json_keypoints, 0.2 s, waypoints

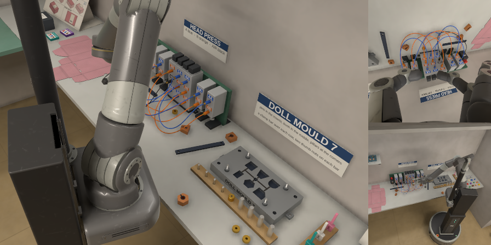R 267 532 304, 48 39 -79, -29 92 27, 32, tips 0 -29 158, 30 122 159, 0 27 160, -30 122 159. Base. Camera -22 -604 1107, 30 69 -66, 94 -35 6
{"arm": {"points": [208.9, 485.8, 398.2, 274.3, 508.1, 296.7, 259.3, 556.0, 311.0], "thumb": [0.0, -28.8, 157.8], "index": [30.3, 122.2, 159.2], "middle": [0.0, 26.7, 160.0], "ring": [-30.3, 122.2, 159.3]}, "base": [0.0, 0.0, 0.000]}

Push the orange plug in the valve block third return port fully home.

{"arm": {"points": [209.3, 486.6, 398.4, 274.5, 508.3, 296.6, 259.5, 556.3, 310.7], "thumb": [0.0, -28.9, 157.6], "index": [30.3, 125.5, 156.0], "middle": [0.0, 26.6, 160.1], "ring": [-30.3, 125.5, 156.0]}}
